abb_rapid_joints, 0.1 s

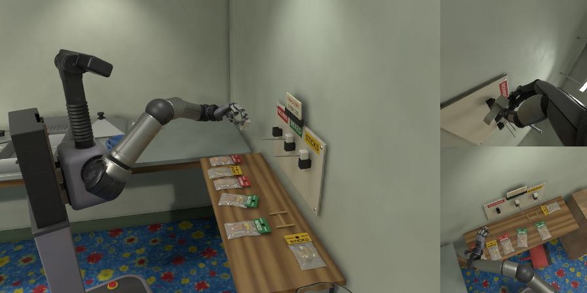R joints 135 -5 34 74 63 103 -81, 609 -130 223, 29 -84 -45, 38 -33 86, 6, tips 12 27 104, 20 51 105, 5 40 103, -9 36 47. Torso joints 583. Base. Camera -91 -1182 688, 45 79 -41, 86 -50 -2
MoveAbsJ [134.9,-5.2,34.2,73.6,63.2,102.8,-81.2], vmax, fine, tool0;
g_MoveTo 6.5;
Set_thumb [12.3,26.7,103.8];
Set_index [19.9,51.4,105.4];
Set_middle [5.3,40.0,103.3];
Set_ring [-8.8,35.7,47.1];
Set_torso [583.0];
Set_base [0.0,0.0,0.0];

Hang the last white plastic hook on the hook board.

MoveAbsJ [133.6,-5.8,26.7,72.5,57.1,106.1,-80.9], vmax, fine, tool0;
g_MoveTo 0.0;
Set_thumb [14.2,36.8,101.0];
Set_index [18.6,44.1,103.0];
Set_middle [5.0,38.8,102.4];
